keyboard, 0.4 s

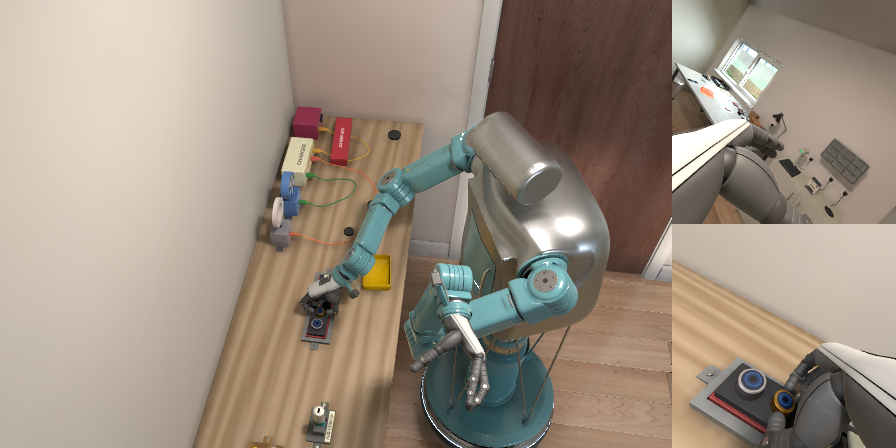R -118 1667 1062, -6 95 -30, -99 -1 17, 19, tips 17 23 107, 17 70 108, 6 44 74. L 145 1130 565, -61 15 -78, -78 4 62, 96, tips 15 12 123, 21 -106 124, 4 -106 125. Base. Camera 1691, -3 77 64, 100 4 0

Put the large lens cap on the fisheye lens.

R> r59 w30 i3 e2 j3 z12 thumb 0 -5 1 index 0 6 0
